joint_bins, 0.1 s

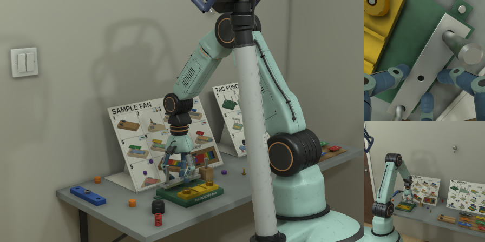R joints -1 16 116 2 40 1, 392 9 48, -5 2 -100, 100 -3 -5, 38, tips 0 -29 148, 20 16 145, -20 16 145. Torso joints 187. Base. Camera -838 1209 685, 69 -68 -25, -70 -71 0

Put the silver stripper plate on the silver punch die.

128 128 128 128 128 128 87 128 125 128 132 129 128 124 129 128 128 128 128 128
